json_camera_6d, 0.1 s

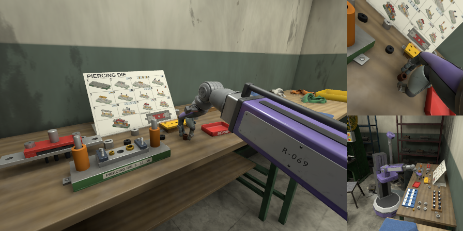R 51 83 687, 0 95 32, -56 -27 79, 31, tips 15 24 121, 24 70 123, 6 69 122, -8 29 69, -17 30 61. Base. Camera 323, 0 -95 -33
{"arm": {"position": [0.051, 0.083, 0.687], "rotation": [-0.832, 0.179, -0.526, -0.556, -0.269, 0.787], "gripper": 0.031, "thumb": [0.015, 0.024, 0.121], "index": [0.024, 0.070, 0.123], "middle": [0.006, 0.069, 0.122], "ring": [-0.008, 0.029, 0.069], "little": [-0.017, 0.030, 0.061]}, "base": [0.000, 0.000, 0.000]}

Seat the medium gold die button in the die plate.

{"arm": {"position": [0.051, 0.083, 0.686], "rotation": [-0.832, 0.180, -0.526, -0.555, -0.269, 0.787], "gripper": 0.033, "thumb": [0.015, 0.024, 0.121], "index": [0.024, 0.071, 0.123], "middle": [0.006, 0.070, 0.122], "ring": [-0.009, 0.030, 0.075], "little": [-0.017, 0.032, 0.069]}, "base": [0.000, 0.000, 0.000]}
